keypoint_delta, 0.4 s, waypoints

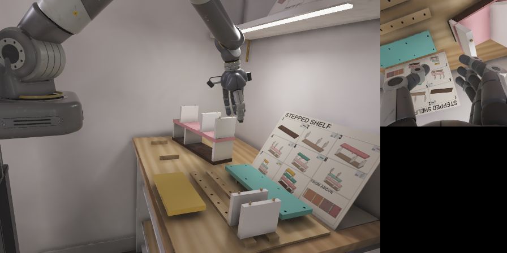R 201 158 896, 25 96 15, -3 -15 99, 65, tips 0 -45 176, 30 43 178, 0 43 178, -30 43 178. Base. Camera 419, 2 25 97, 100 -6 0

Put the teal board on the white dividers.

R531558444446508472537500493t500488500i500512500m500512500r500512500 B500500500
